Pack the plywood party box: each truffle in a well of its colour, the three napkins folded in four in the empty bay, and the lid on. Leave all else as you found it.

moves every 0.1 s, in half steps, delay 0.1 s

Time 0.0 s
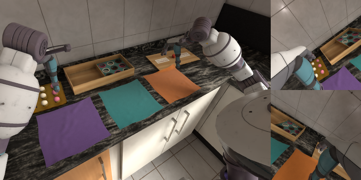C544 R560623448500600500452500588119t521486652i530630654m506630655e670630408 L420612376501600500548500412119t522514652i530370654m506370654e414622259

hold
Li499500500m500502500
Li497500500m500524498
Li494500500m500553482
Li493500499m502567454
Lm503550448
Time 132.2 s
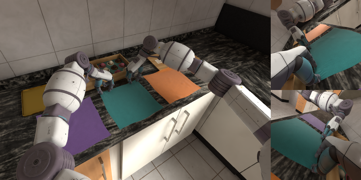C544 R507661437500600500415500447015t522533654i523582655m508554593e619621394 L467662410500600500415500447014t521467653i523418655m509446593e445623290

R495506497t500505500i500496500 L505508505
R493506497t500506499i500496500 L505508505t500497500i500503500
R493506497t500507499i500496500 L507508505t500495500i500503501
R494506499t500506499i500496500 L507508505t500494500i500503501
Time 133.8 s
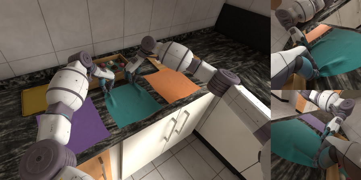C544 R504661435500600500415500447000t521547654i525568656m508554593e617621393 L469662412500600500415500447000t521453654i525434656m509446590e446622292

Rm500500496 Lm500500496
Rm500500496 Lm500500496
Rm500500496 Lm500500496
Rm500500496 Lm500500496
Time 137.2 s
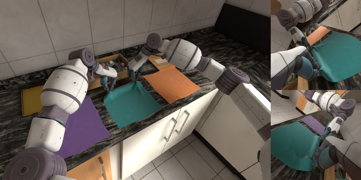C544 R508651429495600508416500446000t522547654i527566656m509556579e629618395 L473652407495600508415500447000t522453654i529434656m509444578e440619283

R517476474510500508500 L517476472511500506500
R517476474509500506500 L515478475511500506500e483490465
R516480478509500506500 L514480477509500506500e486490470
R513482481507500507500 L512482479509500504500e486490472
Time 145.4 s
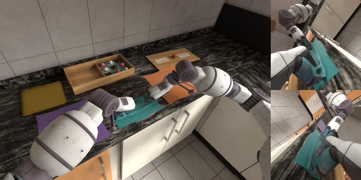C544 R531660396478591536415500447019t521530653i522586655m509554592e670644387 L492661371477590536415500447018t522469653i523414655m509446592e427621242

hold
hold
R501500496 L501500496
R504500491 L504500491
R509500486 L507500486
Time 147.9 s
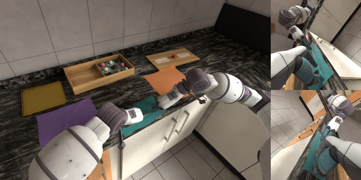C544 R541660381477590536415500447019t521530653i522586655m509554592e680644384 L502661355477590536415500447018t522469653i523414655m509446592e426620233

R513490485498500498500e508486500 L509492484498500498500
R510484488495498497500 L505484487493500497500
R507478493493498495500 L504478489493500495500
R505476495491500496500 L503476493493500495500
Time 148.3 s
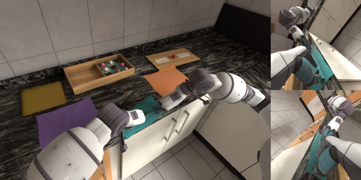C544 R544658378478591534416500446019t521530653i522586655m509554592e682642383 L504658352478592534415500447018t522469653i523414655m509446592e426620231

R505478495493500495500 L501478494493500495500
R505482495495500495500 L501480496495500497500
R504484497 L501486496495500497500
R502490500498500498500 L501492496e500488500
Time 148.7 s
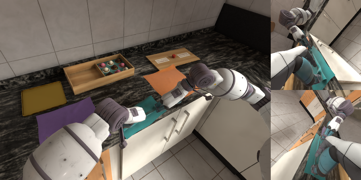C544 R545653376481594530416500446019t521530653i522586655m509554592e681640385 L504654350481593530415500447018t522469653i523414655m509446592e426618232

R500496500 L500496498
hold
hold
hold
Re509478502
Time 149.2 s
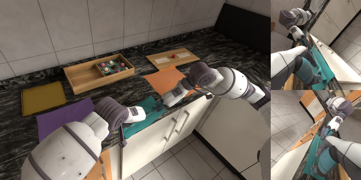C544 R545653376482594529416500446019t521530653i522586655m509554592e680639385 L504653350482594529415500447018t522469653i523414655m509446592e426616232

Re517458503
Re517452503
Re516454501
Re516454501
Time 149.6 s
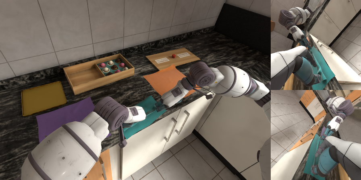C544 R545653376482594529416500446019t521530653i522586655m509554592e683632386 L504653350482594529415500447018t522469653i523414655m509446592e426616232

Re512454500
Re512456500
Re512456500
Re508462498
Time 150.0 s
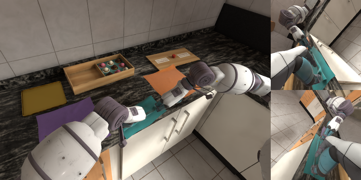C544 R545653376482594529416500446019t521530653i522586655m509554592e685622386 L504653350482594529415500447018t522469653i523414655m509446592e426616232

R500498500
hold
hold
hold
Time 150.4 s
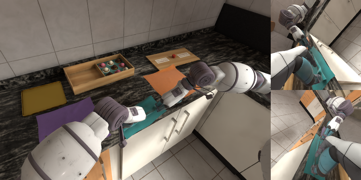C544 R545652376482594529416500446019t521530653i522586655m509554592e686618385 L504653350482594529415500447018t522469653i523414655m509446592e426616232

hold
R493500507496498499500t500499500i500501500 L495500505498498498500t500501500
R485500519493496495500i500502500 L488500513493496495500t500502500i500498500
R476502531490494492500 L482502520490494492500
R469502539488492490500t500499500i500501500 L474502524488492490500
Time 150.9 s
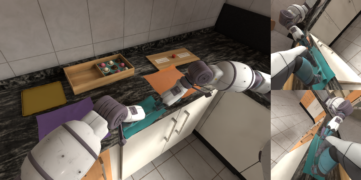C544 R544652378483595526416500445020t521530653i522586655m509554593e684618386 L503653351483595527416500445019t522470653i523414655m509446592e426616233

R465502542488490490500 L472502524488490490500
R465502542488490490500e443496520 L472500524488490490500
R467502541488490490500 L472500524488490490500
R468500543487492488500 L472500524486490491500
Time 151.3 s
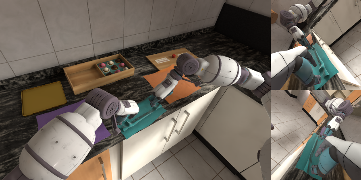C544 R537653386488598516420500439021t521529653i523587655m509554593e673619390 L498654356489598517420501440021t522471653i523412655m509446592e426617236

R465500542487492488500 L474502525487490488500
R465502540488490490500 L474504524488490490500e502496518
R471502536490492492500 L474502522488490492500
R476502531492494491500 L479498518491492494500
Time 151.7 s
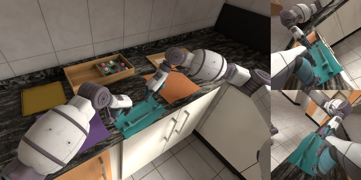C544 R531653395495600506425500434021t521529653i523587655m509554593e658619394 L492654360496600506425501434021t522471653i523412655m509446592e426617241

R482500522495494493500 L486500513493496493500
R487502515495496497500 L489502508495496497500
R494500509 L495502505498498498500
hold
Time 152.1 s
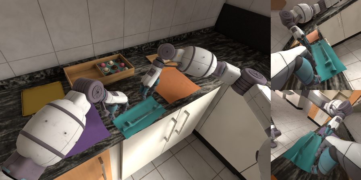C544 R527654400500600500428500431021t521529653i523587655m509554593e649619395 L489654363500600500428500431021t522471653i523412655m509446592e427617244

hold
hold
R500504498 L500504498
R500510498500500498500 L500510498
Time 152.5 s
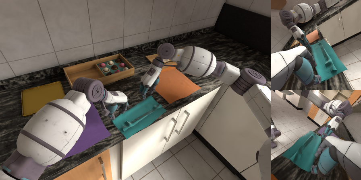C544 R526654400499600500428500431021t521529653i523587655m509554593e649619395 L489654363500600500428500431021t522471653i523412655m509446592e427617244

R501516496 L502516500
R503520495 L504520499
R505522495 L504522499
R505522493 L504520499
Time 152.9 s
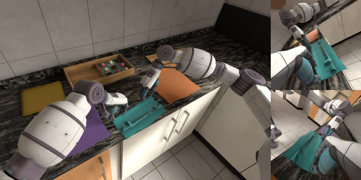C544 R527657399500600500428500431021t521529653i523587655m509554593e649621395 L489658363500600500428500431021t522471653i523412655m509446592e427619244

R503518493 L502518498
R501516496 L502516498
R502512498 L502512500
R502510498 L502510500
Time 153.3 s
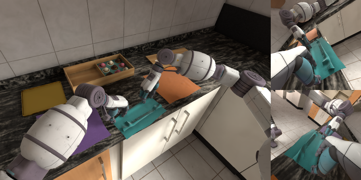C544 R527661398500600500428500431021t521529653i523587655m509554593e651623395 L490661363500600500428500431021t522471653i523412655m509446592e427620243

hold
hold
hold
R500506500t501501500i500498500 L500506502t500498500i500501500
R498506498t500505500i500495500 L503506504t500495500i500505500
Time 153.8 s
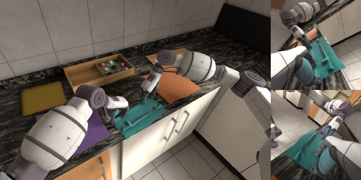C544 R527661398500600500428500431021t521529653i522587655m509554593e651623395 L490662363500600500428500431021t522471653i522413655m509446592e427621243

R495506497 L503506505
R495506497i500495500 L503506505t500495500
R497506496t500504500i501494500 L503506504t500496500i501505500
R497506496 L503506504
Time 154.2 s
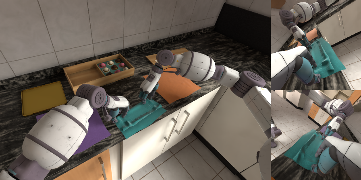C544 R527661397500600500428500431015t521533653i523583655m509554593e650623395 L491662363500600500428500431014t522466653i523417655m509446592e427621244

R495506497t501504500i501494500 L505506505t500496500i501504500e501494504
R495506497t500504500i501494500 Lt500496500i501505500
R495506497i501494500 L503506504
R497506496t500504500i501494500 L505506503t499496500i500504500
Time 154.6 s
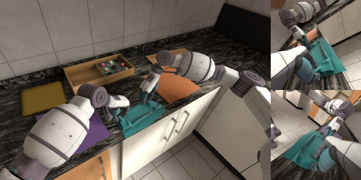C544 R526661396500600500428500431009t521537653i524578655m509554593e650623395 L492662364500600500428500431008t522462653i524422655m509446592e427620245

R497506496t500504500i501493500 L505506505t499496500i500504500
R497506496t500504500i501493499 Lt499496500i500504500
R495506497t500504500i501492499 L503506504t500495500i500504500
R495506497t500504500i501493499 L503506504t500495500i500504500
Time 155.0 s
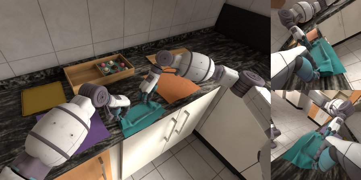C544 R525661395500600500428500431001t521541653i524572656m509554593e649623395 L492662365500600500428500431001t521458653i524427655m509446592e427620246

R495506497t500504500i501494500 L505506505t501495500i501504500
Rt500505500i501494499 Lt500495500i500504500
R498506498t500505500i501494499 L503506504t500495500i500504501
Rt500506500 L500506502t500494499i500504500
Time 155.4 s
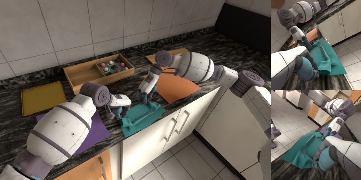C544 R525661395500600500428500431000t521544654i525567656m509554593e649623395 L493662366500600500428500431000t521453654i525431655m509446592e428620247

Ri500499500 Lt501495499i501505499
Rt501510497i501491497m500500499 Li501502500
R498506502t502517494i503484494m500500496 L498504500t501489497i501509497m500500499
R498498502t503522492i504478491 L496496503t502482494i503515494m500500496
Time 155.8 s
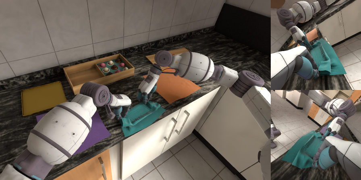C544 R524661394500600500428500431000t521546654i525566656m509554592e648622395 L493662366500600500428500431000t521453654i525433656m509446592e428620247

R496486503m500500496 L497486505t502478492i503520492
R497468505m500500496 L497468505m500500496
R499456504500502500500m500500496 L497454505m500500496
R501450504500504500500m500500496 L497450507500504500500m500500496
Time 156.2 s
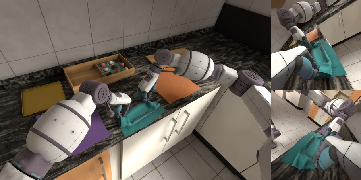C544 R524658395500600500428500431000t521546654i525566655m509554587e648621395 L493659367500600500428500431000t521452654i524432656m509446588e428619248

R503452504500508500500m500500496 L498452511500508500500m500500496e504478522
R505454505500508500500m500500496 L498454513500510500500m500500496e504476522
R507454505500508500500t502521493m500500496 L500454512500508500500m500500496
R507452503500510500500m500501497 L500452512500508500500m500500496
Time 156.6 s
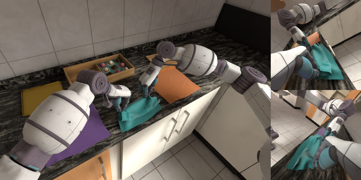C544 R524648396500600500425500434000t521546654i525566655m509554582e648616395 L492648369500600500425500434000t521452654i524432656m509446583e428615252

R507452503500510500500 L500452512500508500500m500499497
R507452503500508500500m500502499 L500452510500508500500
R507454503500508500500m500501499 L498452511500508500500m500499499
R507452503500508500500e510470498 L500454512498510500500e509476527
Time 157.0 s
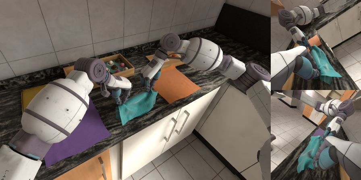C544 R526637396500600500420500439000t521547654i525566655m509555579e650611395 L492638371500600501421501439000t521452654i524432656m509445579e430612257

R507452503500508500500 L500454512498510500500
R507458503500508500500 L502458510500508502500
R507466503500506500500 L500468508500506502500
R504474501500504500500 L497474507500504500500
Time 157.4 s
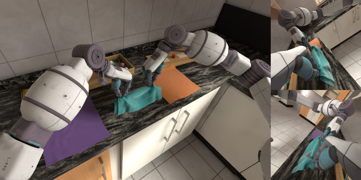C544 R527627397500600500417500444000t521547654i525566655m509556579e651605394 L493628373500600500417500444000t521452654i524432656m509444579e431608262

R502482502500504500500 L499480504
L500490502500502500500
hold
R500500500
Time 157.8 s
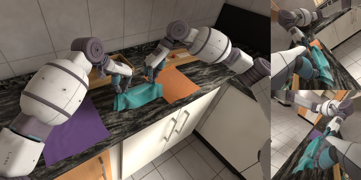C544 R528623397500600500415500447000t521547654i525566655m509556579e652604394 L492624374500600500416500446000t521452654i524432656m509444579e432606264

hold
hold
hold
hold
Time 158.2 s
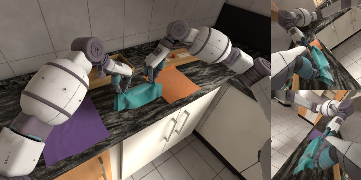C544 R528623397500600500415500447000t521547654i525566655m509556579e652603394 L492624374500600500415500447000t521452654i524432656m509444579e432606264

hold
hold
hold
hold
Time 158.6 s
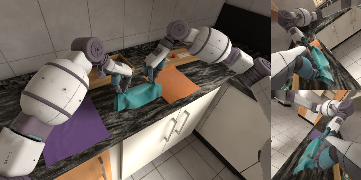C544 R528623397500600500415500447000t521547654i525566655m509556579e652603394 L492624374500600500415500447000t521452654i524432656m509444579e432606264

R497508505 L497508505
R494516511 L492516512
R489528518 L487528519
R484534524 L484534524e501510506
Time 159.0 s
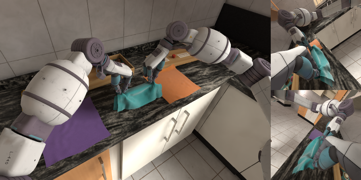C544 R527625398500600500415500447000t521547654i525566655m509556579e651604394 L492625375500600500415500447000t521452654i524432656m509444579e432607265

R485536525 L484536524e502510508
R484536524 L484534524e505512513
R484534524 L484534524e505512513
R484534524 L484536524
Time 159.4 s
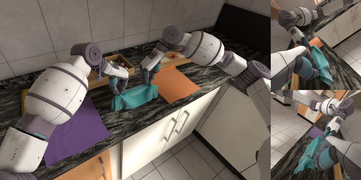C544 R524632403500600499415500447000t521547654i525566655m509556579e648608395 L488633381500600500415500447000t521452654i524432656m509444579e433610267

R487540525 L484540524
R485536525 L485534525
R484538524 L484536524
R484536524 L484536524
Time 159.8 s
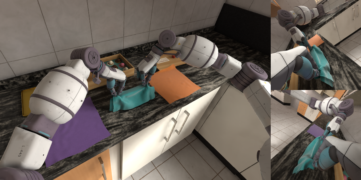C544 R521640409500600499415500447000t521547654i525566655m509556579e645612395 L485641386500600500415500447000t521452654i524432656m509444579e434613270

R486536523 L486536523
R486536523 L486536523e507512515
R486536523 L484536524e507510515
R484536524 L484536524e507512515
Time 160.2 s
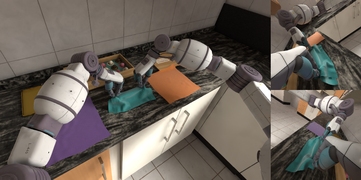C544 R517648414500600499415500447000t521547654i525566655m509556579e641615395 L482649391500600500415500447000t521452654i524432656m509444579e435617273

R486538523 L486538523e507516515
R486536523 L484536524e507512517
R486532521 L486532521
R489526518 L489526516
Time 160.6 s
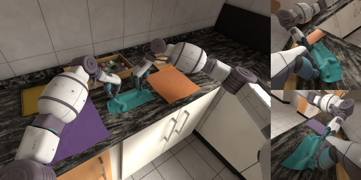C544 R514656419500600499415500447000t521547654i525566655m509556579e636618395 L479656396500600500415500447000t521452654i524432656m509444579e437620276

R493518514 L492520512
R493514507 L494514509
R496508503
hold
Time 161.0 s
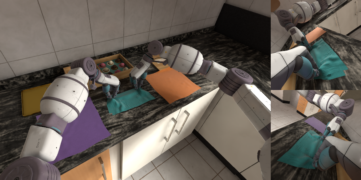C544 R512660422500600500415500447000t521547654i525566655m509556579e633620395 L477661399500600500415500447000t521452654i524432656m509444579e438622279

hold
hold
hold
R502500502i504479492 L498502498
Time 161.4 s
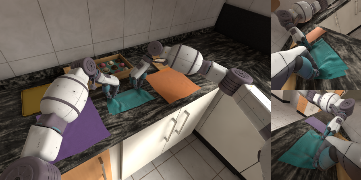C544 R512661422500600500415500447000t521547654i525566655m509556579e633620395 L477661399500600500415500447000t521452654i524432656m509444579e438622279

R505500503t502512496i502488496m500499503 L495502497t502489496i502511496m500500503
R505500505t500495499i497507499m500498509 L493500497t501506499i499494499m500502508
R505500505t500482500i491521500m500499509 L493500497t501518500i498480500m500501509
R507500503t502479500i494524499m500500508 L495500497t501521500i498480499m500500508
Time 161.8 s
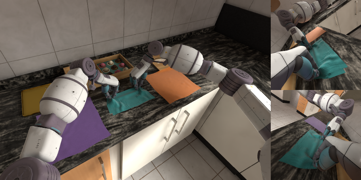C544 R513661423500600500415500447000t520547653i526568655m509554584e634620395 L476661399500600500415500447000t521453653i524430655m509446584e438622278

R505500503i496518499m500500507 L495500497m500500503
R505500503t500493500i498506499m500500503 L495500497t499506500i499495500m500500503
R505500503t500499500m500500503 L495500497t500501500m499500503
R505500503i500499500 L495500497i500501500
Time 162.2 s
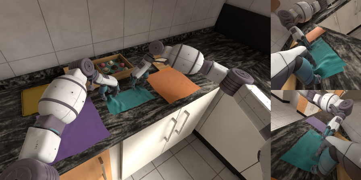C544 R514661423500600500415500447023t521528653i522588654m509554591e635621395 L475661398500600500415500447023t521472653i522412655m509446590e438622277

R505500503 L495500497m500500502
R505500503 L495500497
R505502503 L495500497m500500501
R507500503 L495500497
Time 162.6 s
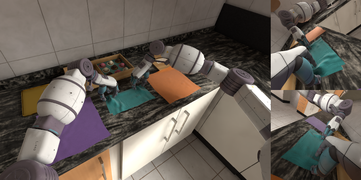C544 R515661424500600500415500447022t521529653i522588654m509554593e635621395 L474661397500600500415500447022t522471653i523413655m509446592e437622277

R507500503 L495500497
hold
hold
hold
R502488498 L500492500
